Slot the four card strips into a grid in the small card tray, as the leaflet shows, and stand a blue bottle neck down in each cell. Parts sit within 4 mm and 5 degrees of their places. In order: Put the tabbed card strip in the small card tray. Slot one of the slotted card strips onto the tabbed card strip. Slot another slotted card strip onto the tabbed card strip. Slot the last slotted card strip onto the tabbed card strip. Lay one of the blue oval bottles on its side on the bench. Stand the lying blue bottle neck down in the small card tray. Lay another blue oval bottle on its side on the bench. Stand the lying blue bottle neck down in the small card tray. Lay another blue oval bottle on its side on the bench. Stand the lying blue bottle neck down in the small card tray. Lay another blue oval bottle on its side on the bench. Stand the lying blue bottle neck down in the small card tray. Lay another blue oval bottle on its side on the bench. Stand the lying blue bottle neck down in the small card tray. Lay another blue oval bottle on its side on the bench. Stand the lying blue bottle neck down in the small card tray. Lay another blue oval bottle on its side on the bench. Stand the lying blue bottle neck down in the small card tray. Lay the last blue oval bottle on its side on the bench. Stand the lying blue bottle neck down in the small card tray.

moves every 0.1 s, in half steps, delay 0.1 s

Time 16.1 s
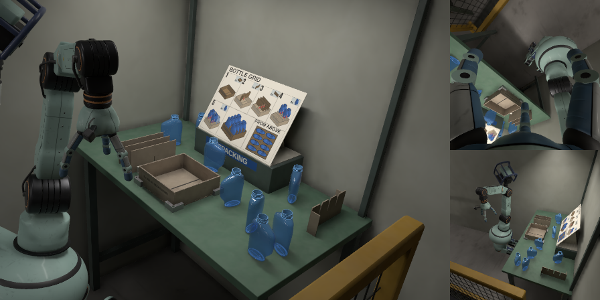C526 R440621461499600501410499543142t500418647i571541647m429541647e396588529

hold
R500496500
R500488500e497486497
R499476498e495470496
R499464498e491458495
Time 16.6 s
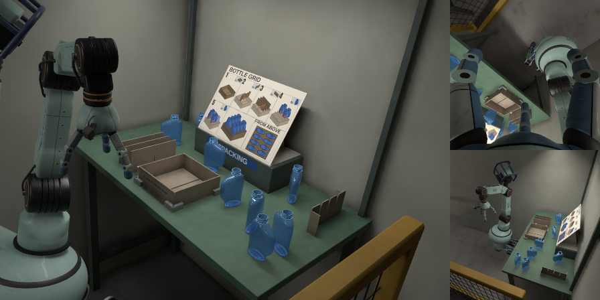C526 R440619461499600501410499543142t500418647i571541647m429541647e396587529

R500456500e493456494
R500448500e494456492
R500452500e495458495
R500456500e495458496
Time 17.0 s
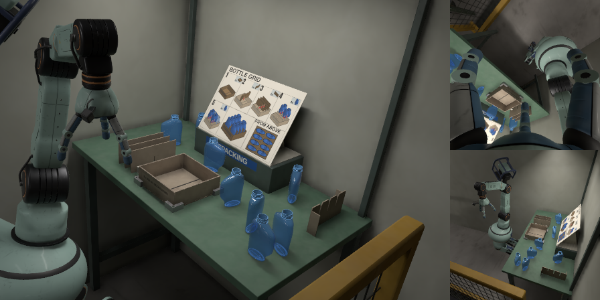C526 R440609461499600501410499543142t500418647i571541647m429541647e394578528

R501462502e494458498
R501464502e494460498
R500460500e497460497
R500458500e497460497
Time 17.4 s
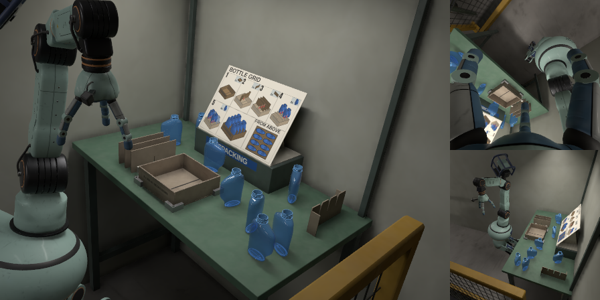C526 R440600461499600501410499543142t500418647i571541647m429541647e393569527

R500458500e499460498
R500460500e499460498
R502462501e498460499
R501460502e498458499
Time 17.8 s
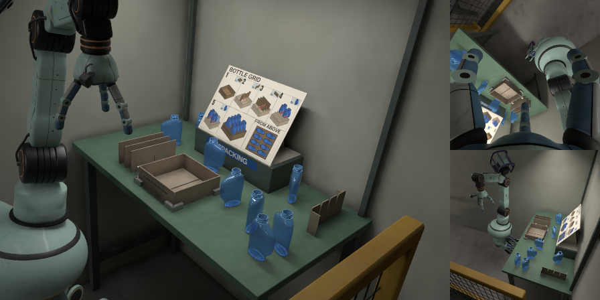C526 R440591461499600501410499543142t500418647i571541647m429541647e393560526

R499458502e498458499
R500458500e498458499
R500460500e498456499
R500468500e495454503
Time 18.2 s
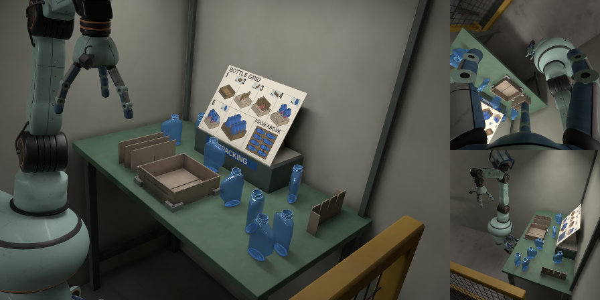C526 R440582461499600501410499543142t500418647i571541647m429541647e392551526

R500480500e495464503
hold
hold
hold
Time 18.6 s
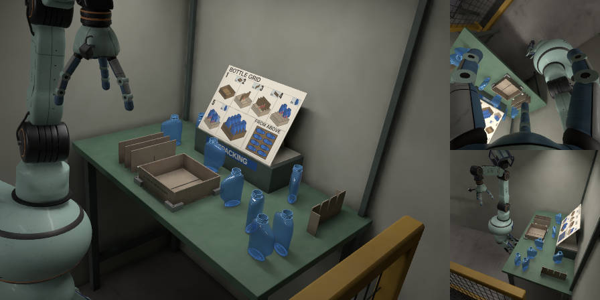C526 R441579461499600500410499543142t500418647i571541647m429541647e391544527

hold
hold
Rt500507500i494497500m506497500
R501498498t500512500i490494500m510494500
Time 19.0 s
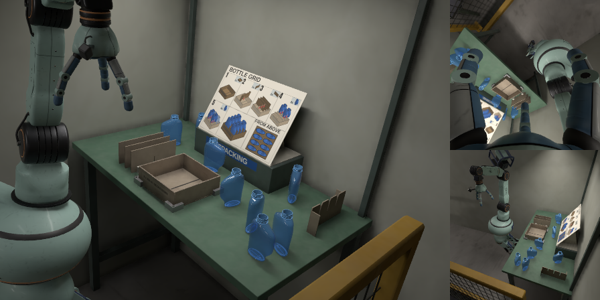C526 R440578461499600501410499543142t500418647i571541647m429541647e391544527

Rt500511500i490494500m510494500
Rt500509499i491495499m509495499
Rt500506500i491495500m509495500
Rt500505500i490495500m510495500
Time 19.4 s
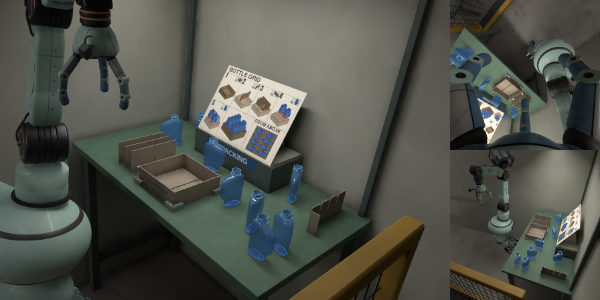C526 R441578461499600501410499543117t500433647i557533647m443533647e392544526

Rt500505500i490494500m510494500
Rt500507500i490494500m510494500
Rt500508500i490494500m510494500 B500498500
Rt500508500i490494500m510494500 B501494500
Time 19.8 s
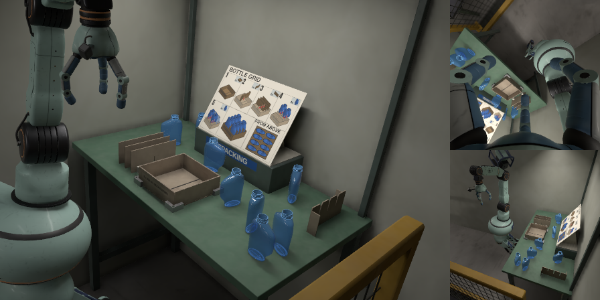C526 R441578461499600501410499543094t500440647i546526647m454526647e392544526

Rt500508500i490494500m510494500 B502489500
Rt500508500i490494500m510494500 B502484499
Rt500509500i489494500m511494500 B503479499
Rt500511500i489494500m511494500 B503476499
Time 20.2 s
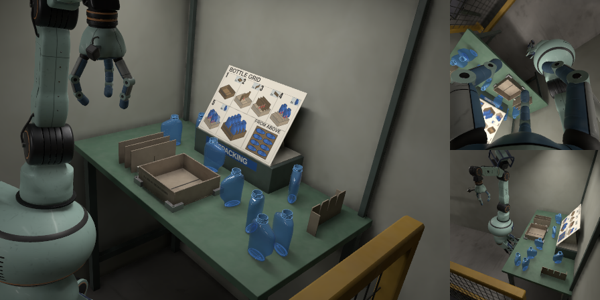C526 R445578459500600500410499544069t500450647i534520647m466520647e396544525

Rt500512500i489494500m511494500 B504472499
Rt500512500i489494500m511494500 B504469499
Rt500512500i495497500m505497500 B505467499
Rt500513500i495497500m505497500 B505465499
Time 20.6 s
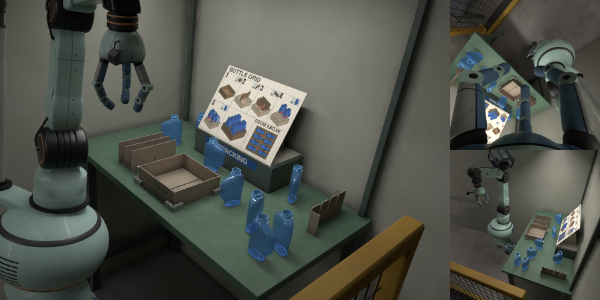C526 R457578455500600500410499544040t500465647i521512647m479512647e407544521

Rt500513500 B505464498
Rt500504498i492495497m508495497 B505463498
Rt500504500i499499500m501499500 B505462498
Rt500506498i493496497m507496497 B505463499
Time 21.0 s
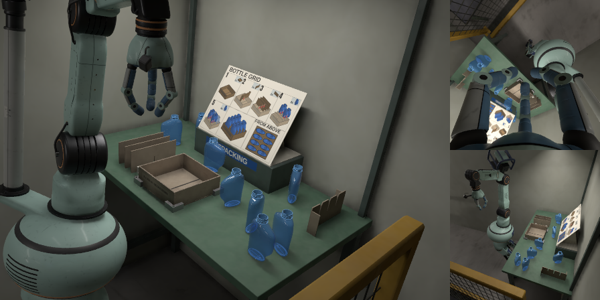C526 R472578450499600501410499544023t500477646i515509646m485509646e422544517

Rt500502501i502501501m498501501 B505464499
Rt500501501 B505466499
Rt500499501 B504468499
B504471499
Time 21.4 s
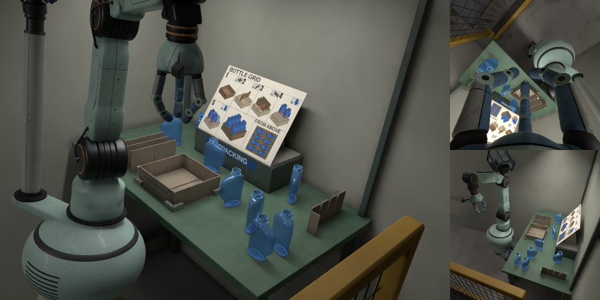C526 R487578445499600501410499545022t500480647i516509646m484509646e437544512

R500500500 B503474499
B503478499
B502482499
B502487499
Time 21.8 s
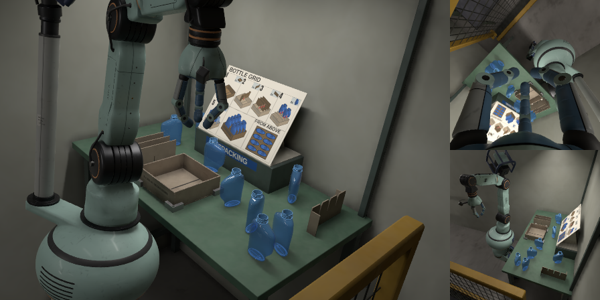C526 R497578441499600501411499545023t500480647i517510647m483510647e448544508

B501491500
hold
hold
hold
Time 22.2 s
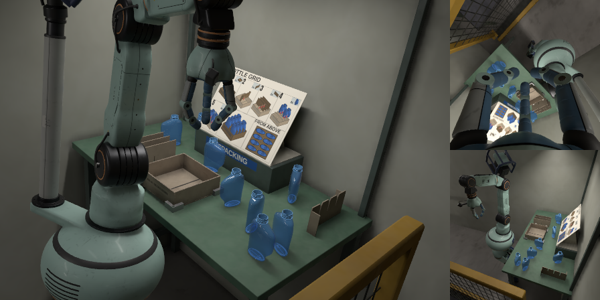C526 R500578440499600501411499545023t500480647i517510647m483510647e452544506

E505502
E525510
E557523
E591537
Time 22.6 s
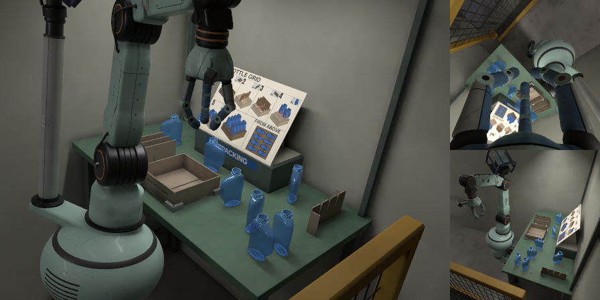C526 R500578440499600501411499545023t500480647i517510647m483510647e452544506

E617548
E629552
E624550
E603542
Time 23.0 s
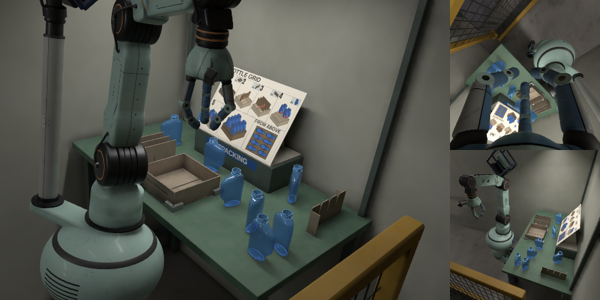C526 R500578440499600501411499545023t500480647i517510647m483510647e452544506

E568528
hold
hold
hold
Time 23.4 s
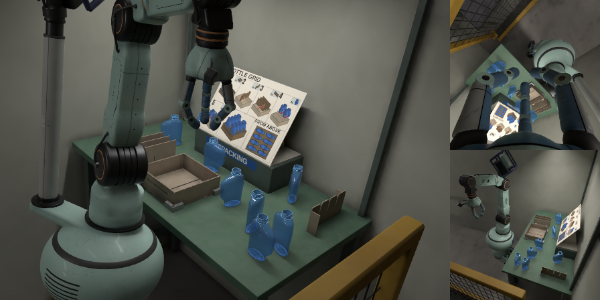C526 R500578440499600501411499545023t500480647i517510647m483510647e452544506

hold
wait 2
R514512515500490500500
R532528533500480500500
R550542551500470500500
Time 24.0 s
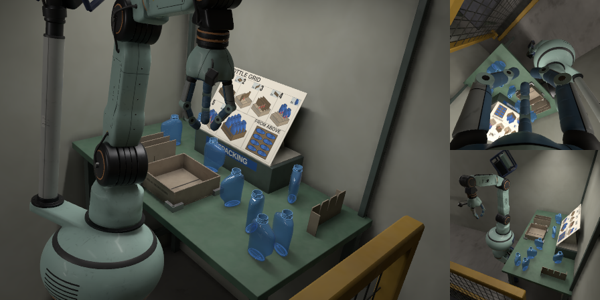C526 R501579441499600501409499542023t500480647i517510647m483510647e452544507

R563550562500462500500
R572558571500458500500
R575562577502458499500
R578564579502460499500
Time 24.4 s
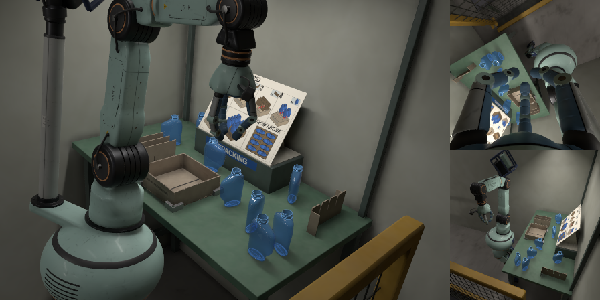C526 R514590454498600500401498517023t500480647i517510647m483510647e450544509

R578566579501462497500
R578566579501464497500
R578566579502466499500
R580566578502468499500
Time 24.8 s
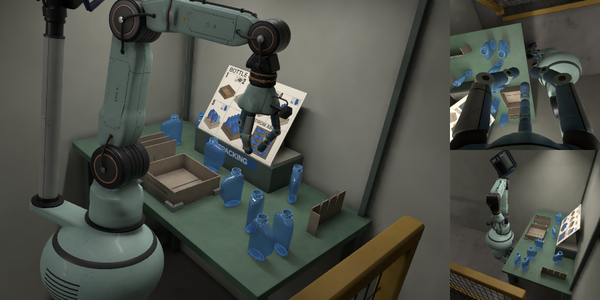C526 R530604471498600499401498489023t500480647i517510647m483510647e452544508

R580566578504470498500
R578566579503470496500
R577564578501468497500
R577566578502468499500
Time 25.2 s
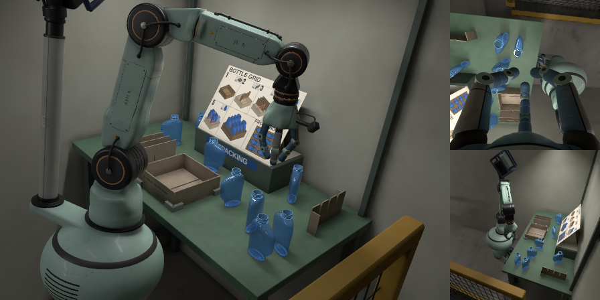C526 R547618488498600499406498466023t500480647i517510647m483510647e463546507

R578568579502470499500
R580568578502470499500
R577568578503468496500
R577568578503466496500
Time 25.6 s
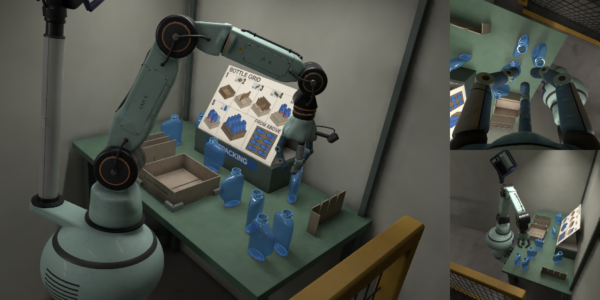C526 R563632505497600499417497445023t500480647i517510647m483510647e480551508

R577568578502466499500
R579570577502466499500
R578572575502464499500
R576574576502460499500
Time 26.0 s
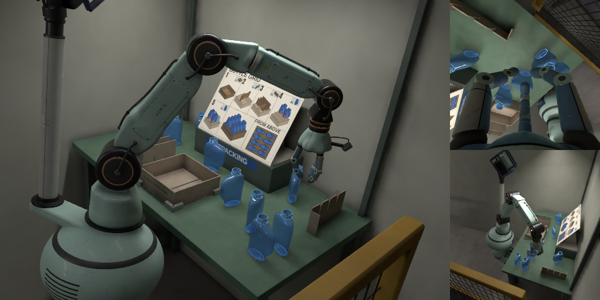C526 R580647522498600499433497426023t500480647i517510647m483510647e497562514

R573574573501458497500
R569572566503460496500
R560568557504464498500
R542558539502474499500
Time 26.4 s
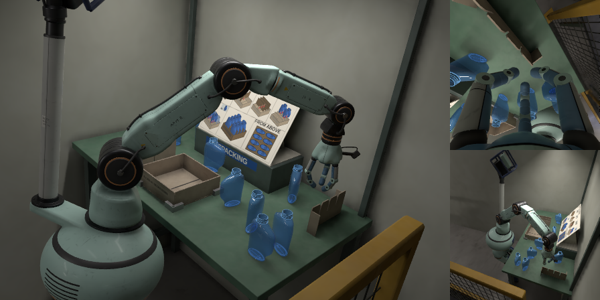C526 R595663537498600499458498409023t500480647i517510647m483510647e514579521

R524544521501486497500
R512526510501492497500
R506512504
hold
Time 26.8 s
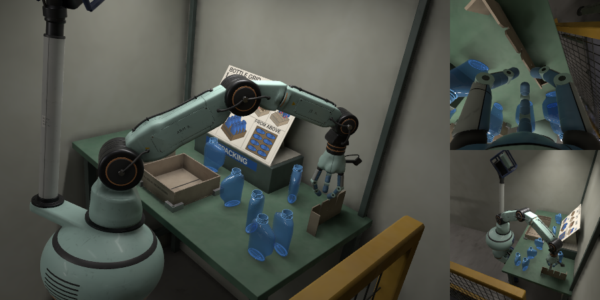C526 R601672544498600499471499404023t500480647i517510647m483510647e520589524

hold
hold
hold
hold
R502518499
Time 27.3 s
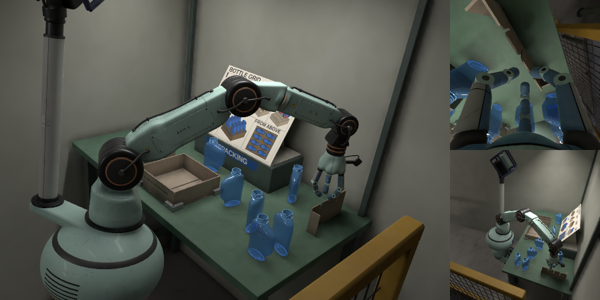C526 R602673544499600499471499404023t500480647i517510647m483510647e520590524

R506534499t500505500i496498500m504498500
R506540499
R503534501501500497500t500505500i495497500m505497500
R500524500t500505500i495497500m505497500
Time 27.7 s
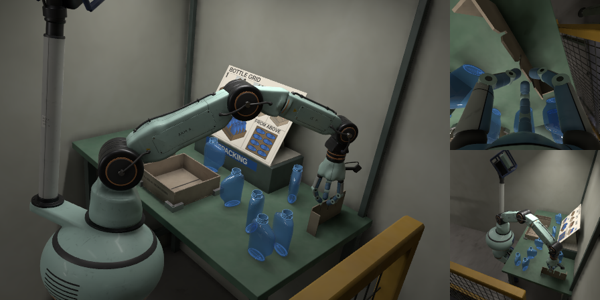C526 R603680543498600499471499404016t500484647i514508647m486508647e522592524

R500512500t500505500i495497500m505497500
Rt500505500i495497500m505497500
Rt500505500i499499500m505497500
Rt500506499m501500499
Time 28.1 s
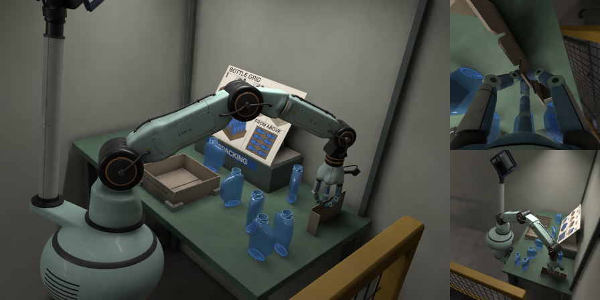C526 R603682543500600500471500404006t500489647i510506648m491505647e522593524

Rt500505499i497498499m502499499
Rt500505497i490494495m508496496
Rt500509494i484490491m514492492
Rt500512492i481488487m517490488
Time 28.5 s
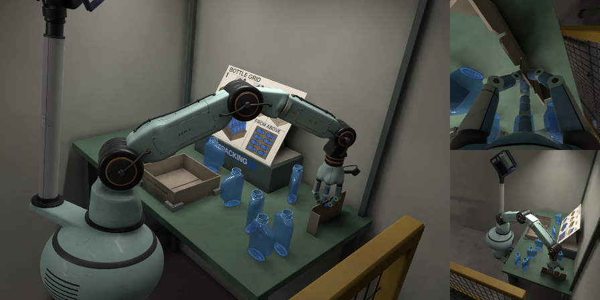C526 R603682543500600500471500404002t500492647i510506648m493504647e522593524

Ri482489488m516492490
R500496500
R500476500m516492490
R500450500
